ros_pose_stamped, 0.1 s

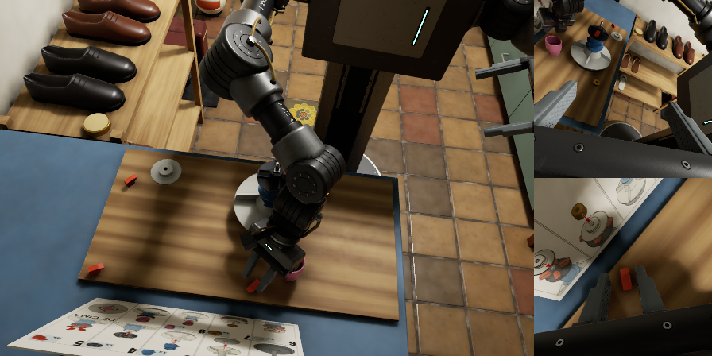R 694 -166 901, 43 -27 -86, -54 -84 0, 31. L 374 189 1182, 4 -87 -49, -96 -17 22, 110. Base. Camera 997 -115 1743, -54 -8 -84, -21 98 5
right_pose: {position: {x: 0.6944, y: -0.1659, z: 0.9014}, orientation: {x: 0.925, y: -0.273, z: 0.255, w: 0.073}}
right_gripper: {position: 0.0311}
left_pose: {position: {x: 0.3738, y: 0.1890, z: 1.1825}, orientation: {x: 0.695, y: -0.511, z: 0.319, w: 0.393}}
left_gripper: {position: 0.1100}
base: {forward: 0.0000, left: 0.0000, turn_left: 0.000}

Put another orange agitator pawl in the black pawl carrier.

right_pose: {position: {x: 0.6946, y: -0.1657, z: 0.8952}, orientation: {x: 0.924, y: -0.276, z: 0.254, w: 0.079}}
left_pose: {position: {x: 0.3738, y: 0.1891, z: 1.1824}, orientation: {x: 0.695, y: -0.511, z: 0.319, w: 0.393}}
